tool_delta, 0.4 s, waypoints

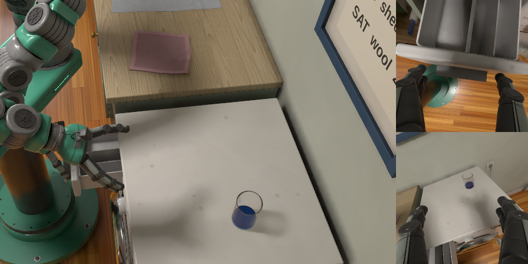R -97 931 627, 86 51 8, -3 21 -98, 126, tips 0 -75 146, 12 74 147, -12 74 147. L -300 1228 821, 42 90 10, 30 -3 -95, 126, tips 0 73 147, 12 -74 147, -12 -74 147. Camera 2031, 7 79 61, 100 -9 0

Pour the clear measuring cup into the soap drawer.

R500500500 L577516461496504506500t500502499i500500500m500500500
